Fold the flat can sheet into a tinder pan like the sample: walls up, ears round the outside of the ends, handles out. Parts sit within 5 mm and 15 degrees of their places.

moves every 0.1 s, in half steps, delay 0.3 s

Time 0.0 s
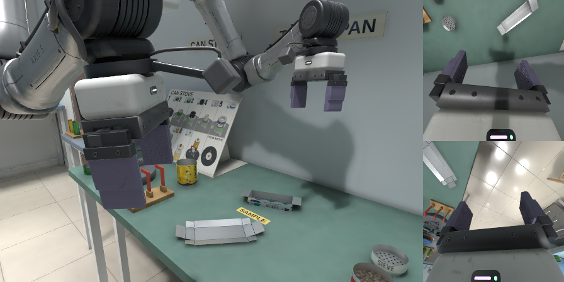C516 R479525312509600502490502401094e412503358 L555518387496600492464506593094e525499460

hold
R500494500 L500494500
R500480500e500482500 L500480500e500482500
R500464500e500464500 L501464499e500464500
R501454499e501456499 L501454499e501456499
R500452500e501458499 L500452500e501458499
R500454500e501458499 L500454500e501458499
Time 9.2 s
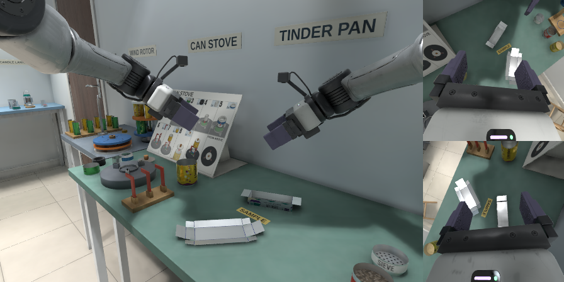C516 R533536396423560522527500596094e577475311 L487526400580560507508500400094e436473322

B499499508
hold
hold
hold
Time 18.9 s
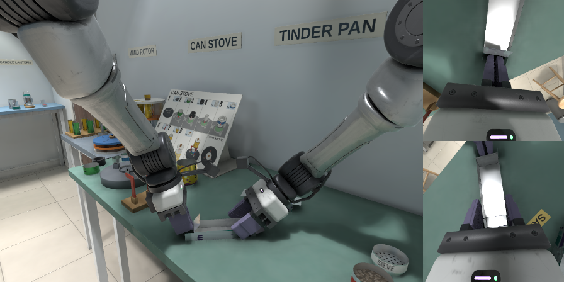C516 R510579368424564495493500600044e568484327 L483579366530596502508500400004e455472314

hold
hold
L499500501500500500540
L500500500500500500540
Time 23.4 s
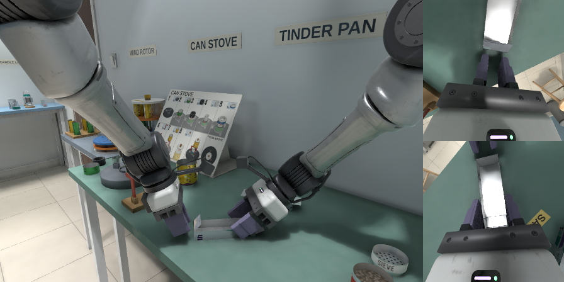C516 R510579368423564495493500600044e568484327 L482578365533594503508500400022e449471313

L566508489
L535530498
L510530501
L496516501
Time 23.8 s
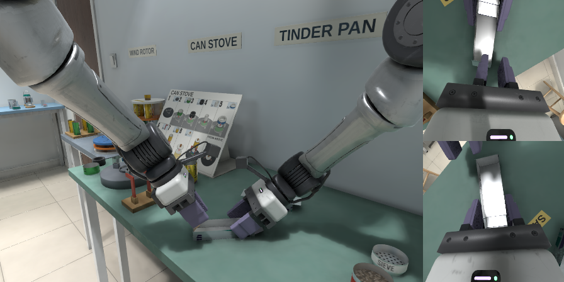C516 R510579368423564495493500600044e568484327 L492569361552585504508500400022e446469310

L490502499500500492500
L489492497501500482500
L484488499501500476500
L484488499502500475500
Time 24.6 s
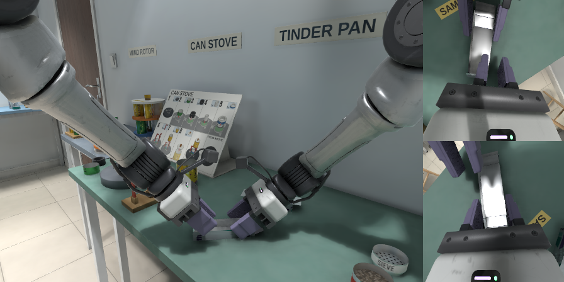C516 R510579368423564495493500600044e568484327 L496572360567574505508500400022e437473317

L482504499500500497500
L482508499
L482510499
L487512499
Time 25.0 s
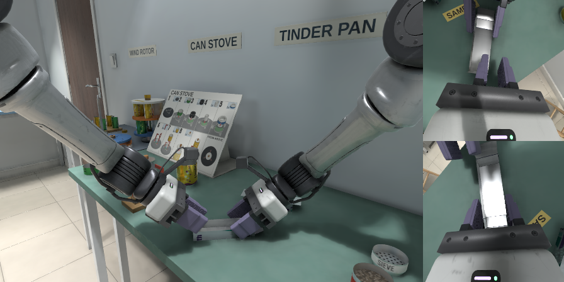C516 R510579368423564495493500600044e568484327 L492571359576565506508500400022e428473320

L492512500
L494510500
L497506500
hold
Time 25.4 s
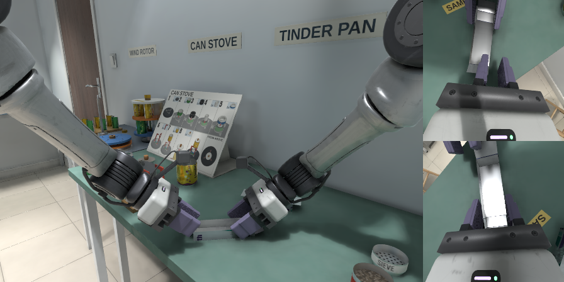C516 R510579368423564495493500600044e568484327 L489573359576564506508500400022e427474321

L501498501
L503492500
L501492499
hold
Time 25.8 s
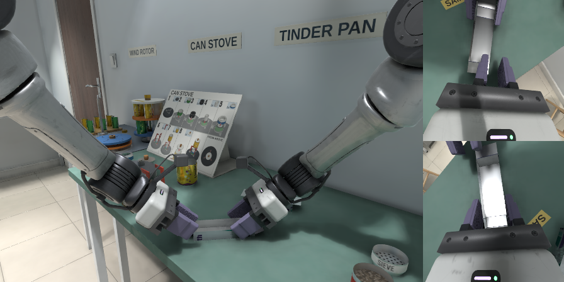C516 R510579368423564495493500600044e568484327 L488574359576564506508500400022e428474322

hold
L501500504500500500533
L503498528
L505494549
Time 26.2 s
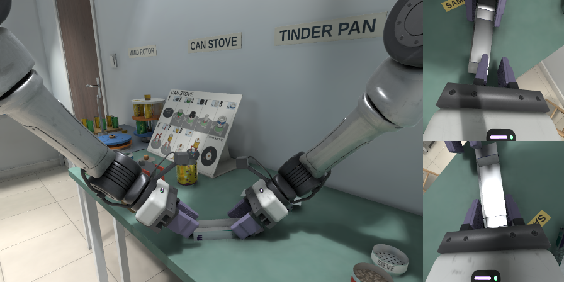C516 R510579368423564495493500600044e568484327 L488573359576564506508500400022e427474321

L509496539
L511498511
L514500500
L514502500
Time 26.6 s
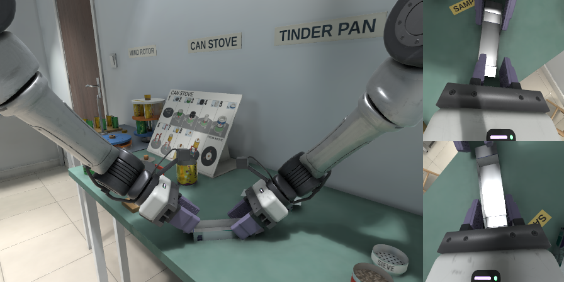C516 R510579368423564495493500600044e568484327 L489572363576564506508500400029e427475323

L514508503
L511516500
L508526500
L507528501
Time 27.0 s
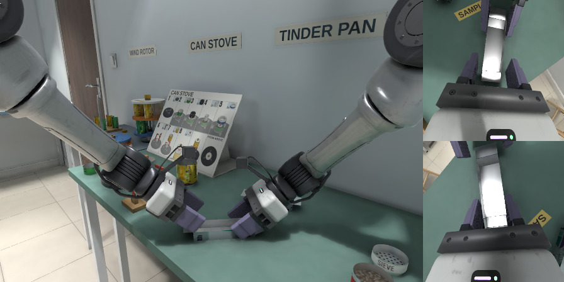C516 R510579368423564495493500600044e568484327 L491572366576564506508500400055e428476324

L504522501
L501514499
L500506500
L501502501
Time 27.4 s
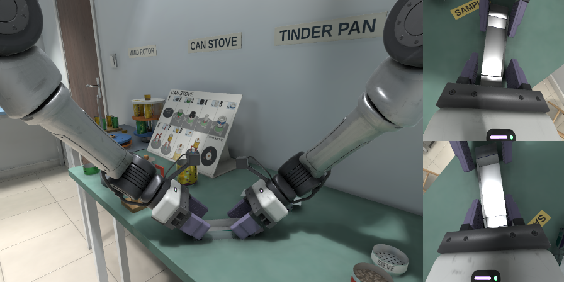C516 R510579368424564495493500600044e568484327 L494577367576564506508500400055e432479327

hold
hold
R500500500500500500510 L500500500500500500482
R500500500500500500508
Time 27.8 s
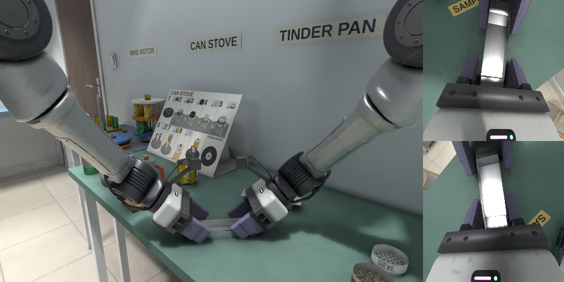C516 R510579368423564495493500600044e568484327 L494579367576564506508500400055e433480328

hold
hold
hold
hold
R503498500
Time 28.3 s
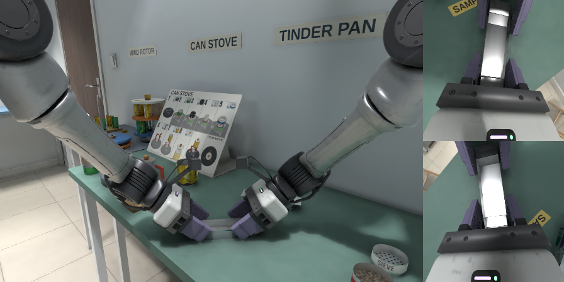C516 R510579368423564495493500600052e568484327 L494579367576564506508500400044e433480329

R510490501500500492500 L499500499500500500490
R521480501500500486500
R525474502501498484500
R525474502503498483500
R516482501501500487500
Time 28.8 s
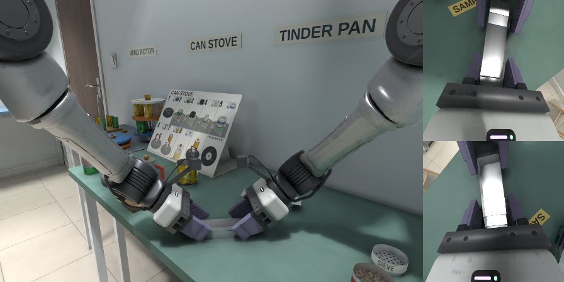C516 R511578368425566495493500600052e569483326 L494579367576564506508500400043e433480328

R507494498 L500500500
hold
hold
hold
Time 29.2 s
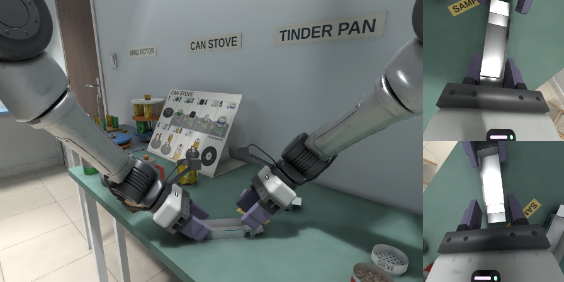C516 R515573369433574495492500600052e572480320 L494579367576564506508500400043e433480328

R518506501501500487460
R537512502502500472460
R542514502502500466460
R541514504501502467500
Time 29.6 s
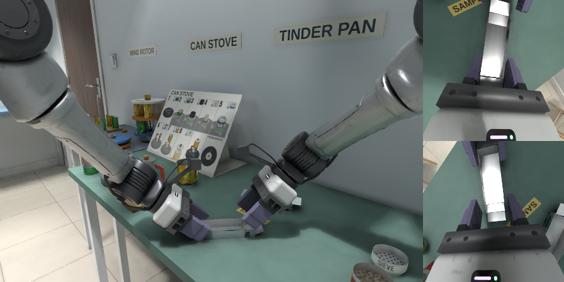C516 R516573368433574495492500600052e572480320 L494579366576564506508500400043e433480328

R541514504502502469500 L499502501
R541516501502500466465
R530518501502500466500 L500502500
R514520503502500466500
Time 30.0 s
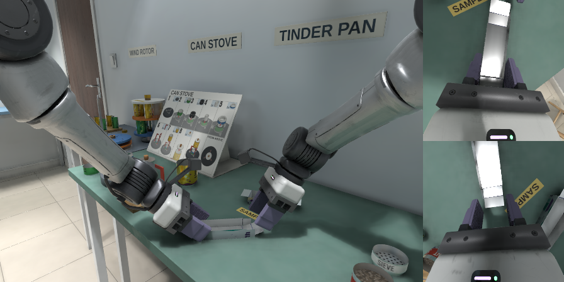C516 R524576369452587496493500600042e569478317 L494579366576564506508500400043e433480328

R503520500502500469500
R497514500502500472500
R496508499501500482500
R493502499500500492500
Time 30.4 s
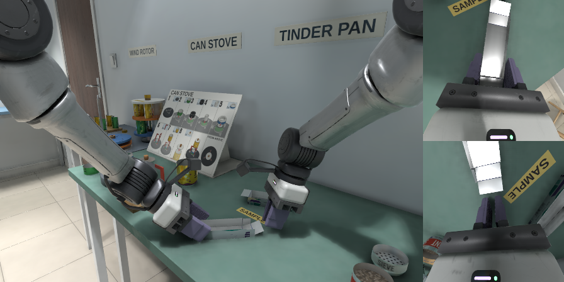C516 R531580370475597498493500600006e561477316 L494579367576564506508500400043e433480328

R494498500500500503500
R494494500500500511500
R494490500499500516500
R490488499497500520500
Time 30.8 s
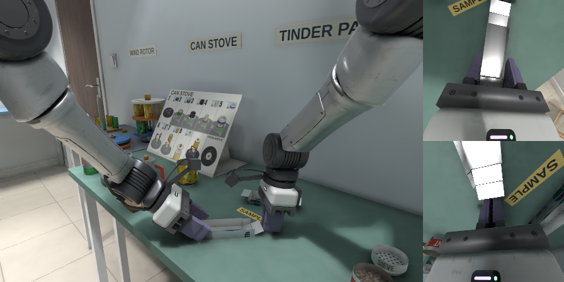C516 R530582369489599499493500600004e552476316 L494579367576564506508500400043e433480328

R487486499497500520500
R486484500499500516500
R483484500500500508500
R482484499
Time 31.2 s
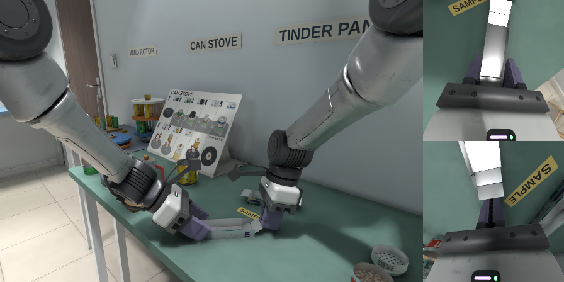C516 R529580369480598499493500600004e557477316 L494579367576564506508500400043e433480328

R479488499
R480496497
R482510499
R484520499
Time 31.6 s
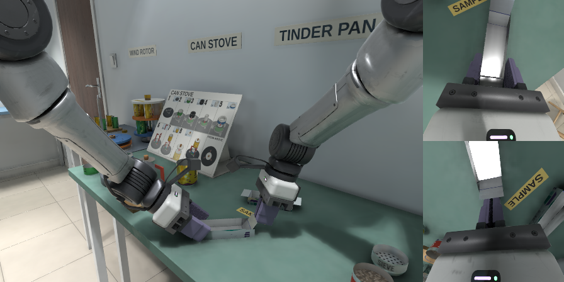C516 R525577369471596498493500600004e558476314 L494579367576564506508500400043e433480328

R486518500
R490510499
R503504500
R514504500
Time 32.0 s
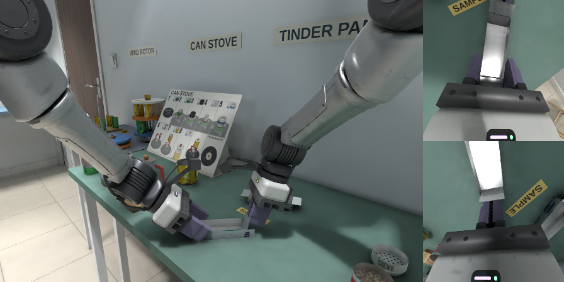C516 R521578369471596498493500600004e555476316 L494579367576564506508500400043e433480328

R527506501
R531504502e530504501
R523502502
hold
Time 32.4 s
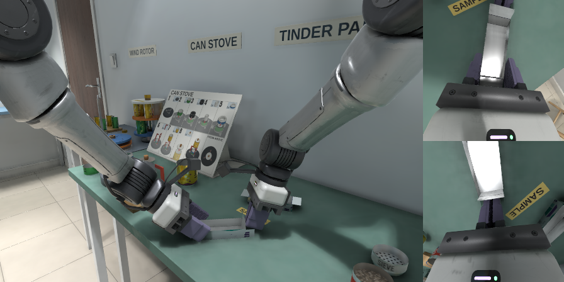C516 R520579369471596498493500600004e555477316 L494579367576564506508500400043e433480328

hold
R500500500
hold
hold
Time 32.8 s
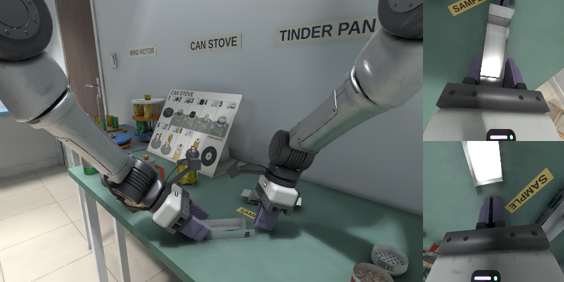C516 R525580369471596498493500600004e559477317 L494579367576564506508500400043e433480328

R500500500500500500540
R500500500500500500540
R500500500500500500540
R500500500500500500540
R500500500500500500540
R501500499500500500536
hold
R501500501
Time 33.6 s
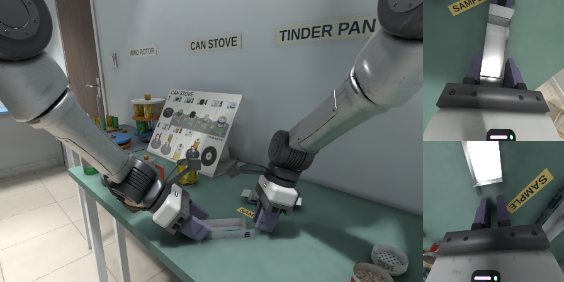C516 R525580369471596498493500600020e559477317 L494579367576564506508500400043e433480328

hold
hold
R497502500
R490504499
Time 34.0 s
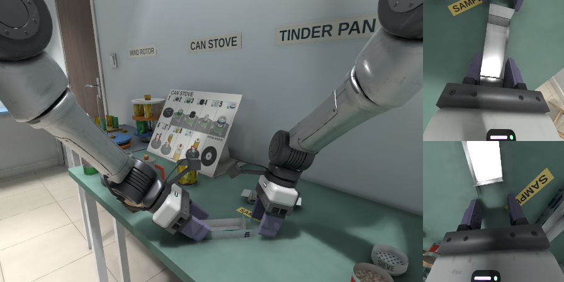C516 R525580369471596498493500600051e559477317 L494579367576564506508500400043e433480328

R487504499
R489502500
R493500499
hold
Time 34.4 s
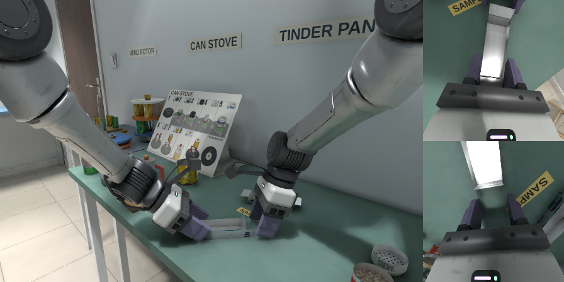C516 R524581369471596498493500600051e558478317 L494579367576564506508500400043e433480328

hold
hold
R501500501500500500470
hold
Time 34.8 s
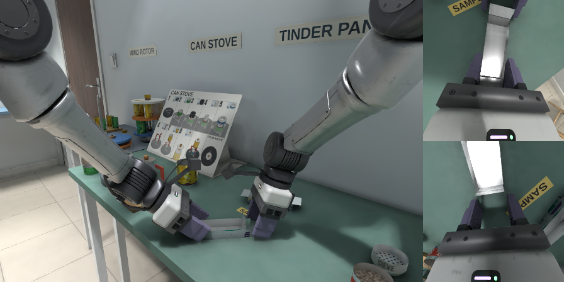C516 R523581369471596498493500600051e557478317 L494579367576564506508500400043e433480328

hold
R500500500
hold
hold
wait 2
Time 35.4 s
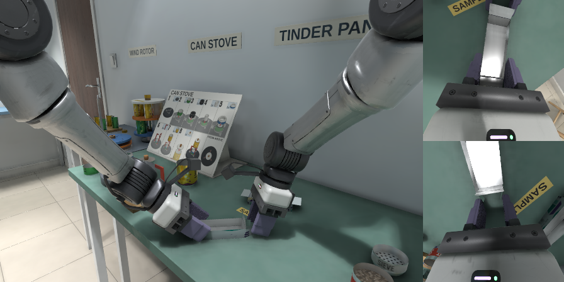C516 R523581369471596498493500600035e557478317 L494579367576564506508500400043e433480328

hold
R496500499
R490500499
R487500499
R489500500
R490500499
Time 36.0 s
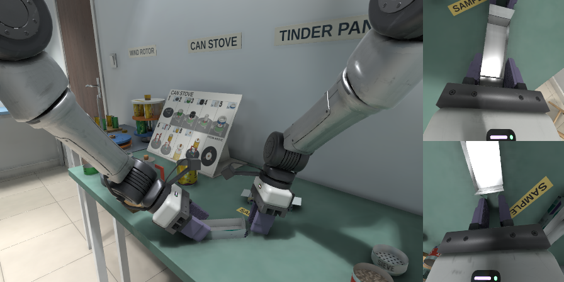C516 R523581369471596498493500600021e556478317 L494579367576564506508500400043e433480328

R492500500
hold
hold
R506500500
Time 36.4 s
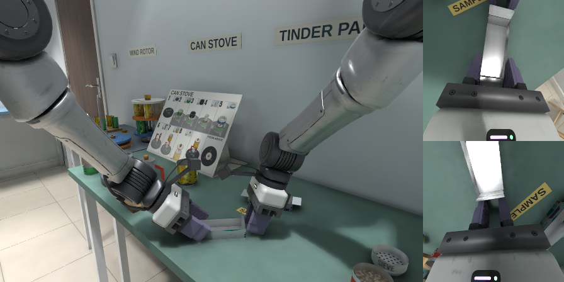C516 R520581369471596498493500600021e555477317 L494579367576564506508500400043e433480328

R511496500500500503500
R514474500500500514500
R506450500499500527500
R484440499498500534500
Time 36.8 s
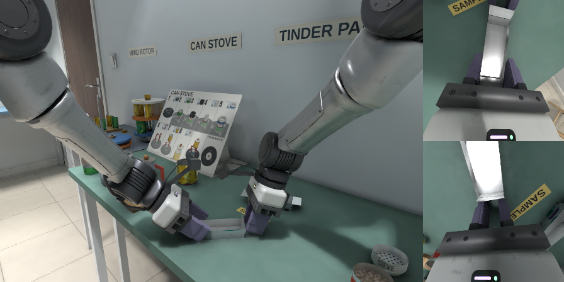C516 R520581369471596498493500600021e555477318 L493579367576564506508500400043e433480328

R460444498496500535500
R439464497498500537500
R432488495498500537500
R453508496499500535500
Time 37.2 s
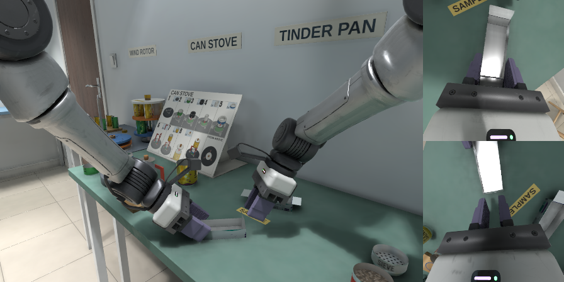C516 R519570369452588497493500600021e563476314 L494579367576564506508500400043e433480328

R482520499499500533500
R507518501499500524500
R520508503499500516500
R524502501
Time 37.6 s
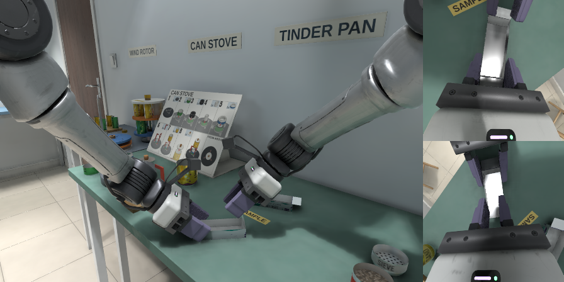C516 R507569368431572495493500600021e566478317 L494579367576564506508500400043e433480328

R523502502500500503500
R521506501
R518508501
R516510501
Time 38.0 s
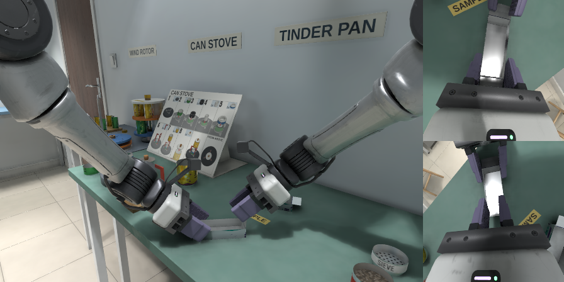C516 R511570368424565495493500600021e572480321 L494579367576564506508500400043e433480328

R513512501
R508512500
R504510499
hold
